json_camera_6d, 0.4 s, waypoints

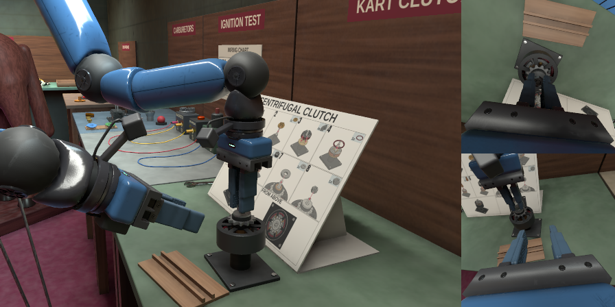R -67 87 566, 71 35 60, 57 21 -80, 44. L 20 87 706, -2 97 26, -60 -22 77, 16. Base. Camera 1234, 2 -97 -25
{"right": {"position": [-0.067, 0.087, 0.566], "rotation": [0.410, -0.911, 0.047, 0.567, 0.213, -0.796], "gripper": 0.044}, "left": {"position": [0.020, 0.087, 0.706], "rotation": [-0.803, 0.136, -0.580, -0.595, -0.223, 0.772], "gripper": 0.016}, "base": [0.000, 0.000, 0.000]}

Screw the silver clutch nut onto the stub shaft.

{"right": {"position": [-0.067, 0.087, 0.566], "rotation": [0.411, -0.910, 0.049, 0.566, 0.213, -0.796], "gripper": 0.044}, "left": {"position": [0.020, 0.087, 0.706], "rotation": [-0.971, -0.082, 0.226, 0.240, -0.246, 0.939], "gripper": 0.012}, "base": [0.000, 0.000, 0.000]}
